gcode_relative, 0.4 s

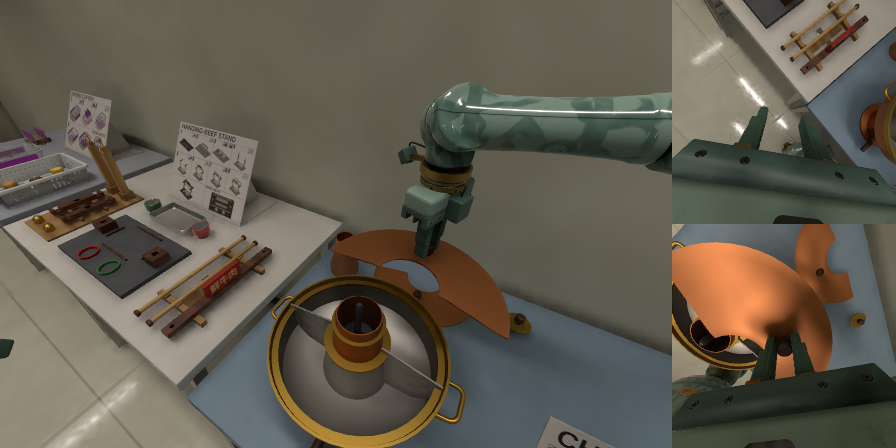R 467 -275 325, 0 -1 -100, 39 -92 1, 21. L 448 339 322, 46 -9 -88, -18 -98 0, 44. Base. Head -16 36. Camera 155 -23 641, 78 -22 -59, -28 -96 0

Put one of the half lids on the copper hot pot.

T1 G91 G1 X0.1 Y0.3 Z0.0 A0.0 B0.0 C0.0 S0.2
T2 G91 G1 X0.2 Y0.4 Z-0.2
M100 (base) 16.6 20.6 4.3
